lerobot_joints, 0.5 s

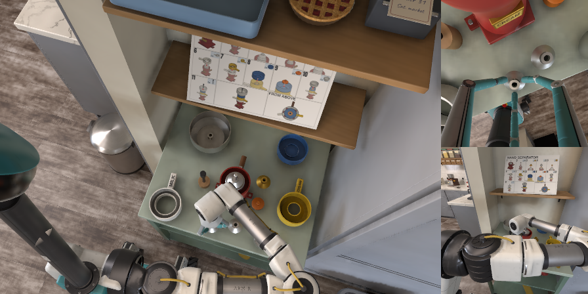R joints 97 85 -92 138 -97 85 23, 335 -281 24, 0 0 -100, -86 -51 0, 37, tips 0 -25 200, 22 12 199, -22 13 200. Torso joints 193. Base. Camera 84 -379 1474, 37 9 -93, 23 -97 0
{"j1.pos": 96.5, "j2.pos": 84.7, "j3.pos": -92.3, "j4.pos": 138.2, "j5.pos": -96.6, "j6.pos": 85.2, "j7.pos": 23.3, "grip.pos": 21, "thumb_x.pos": 0.0, "thumb_y.pos": -24.8, "thumb_z.pos": 199.6, "index_x.pos": 21.6, "index_y.pos": 12.5, "index_z.pos": 199.5, "middle_x.pos": -21.6, "middle_y.pos": 12.9, "middle_z.pos": 199.8, "t1.pos": 193.3, "forward.pos": 0.0, "left.pos": 0.0, "turn_left.pos": 0.0}

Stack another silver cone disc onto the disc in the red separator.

{"j1.pos": 96.5, "j2.pos": 84.6, "j3.pos": -92.3, "j4.pos": 138.1, "j5.pos": -96.8, "j6.pos": 85.1, "j7.pos": 23.3, "grip.pos": 15, "thumb_x.pos": 0.0, "thumb_y.pos": -19.8, "thumb_z.pos": 199.6, "index_x.pos": 17.6, "index_y.pos": 10.5, "index_z.pos": 199.5, "middle_x.pos": -16.6, "middle_y.pos": 9.9, "middle_z.pos": 199.8, "t1.pos": 193.3, "forward.pos": 0.0, "left.pos": -0.1, "turn_left.pos": 0.0}
